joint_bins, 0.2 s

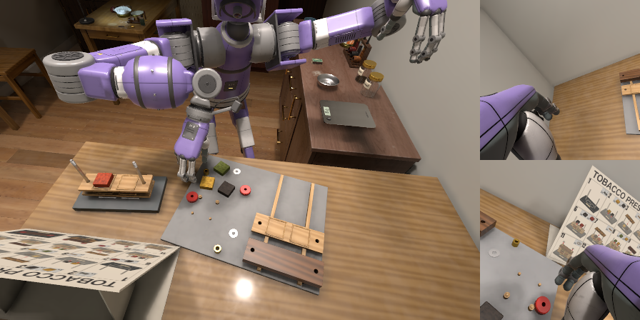R joints 139 54 -99 137 68 -106 119, 441 -205 943, 0 0 -100, 75 -66 0, 57, tips 15 11 125, 24 82 125, 6 83 125, -10 40 66. L joints 160 67 -70 106 96 -110 40, 419 300 1215, 0 0 -100, -100 0 0, 96, tips 15 12 123, 21 -106 124, 4 -106 125, -13 -107 122. Torso joints 333. Base. Camera 837 -228 1438, -61 22 -76, 29 96 4

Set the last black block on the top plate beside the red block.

131 90 101 113 131 137 169 151 128 128 128 128 128 128 128 128 128 128 128 128 128 128 128 128 128 128 128 255 128 128 128 128 128 128 128 128 128 128 128 128 128 128 128 128
